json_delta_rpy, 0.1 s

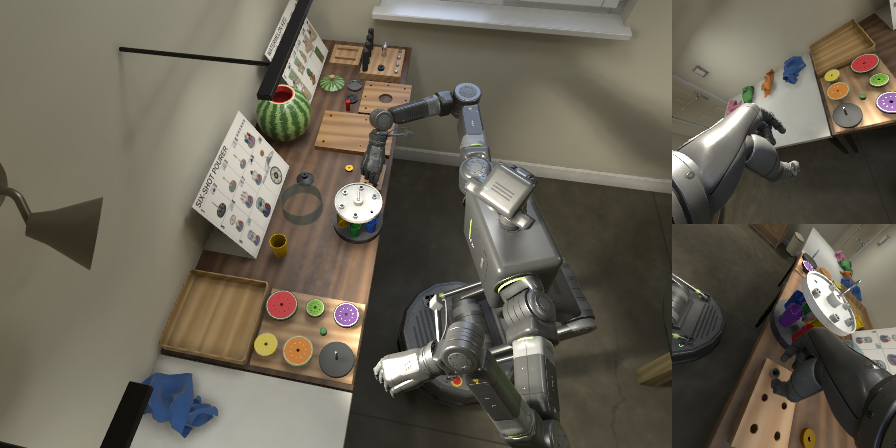R 329 -410 56, 0 0 -100, 39 92 0, 18, tips 15 24 124, 15 70 126, 7 43 75, -10 40 66, -21 39 59. L 434 349 320, 0 0 -100, -100 0 0, 33, tips 15 -13 125, 15 -80 126, 6 -43 74, -10 -41 66, -22 -39 59. Base. Camera 567 596 1314, -5 -55 -83, -99 13 -3

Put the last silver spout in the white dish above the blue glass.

{"right": {"position": {"x": 0.8, "y": -0.2, "z": -4.4}, "grip": 0.13, "thumb": {"thumb_x": 0.1, "thumb_y": 2.3, "thumb_z": 0.0}, "index": {"index_x": 0.0, "index_y": -3.1, "index_z": 0.0}}}
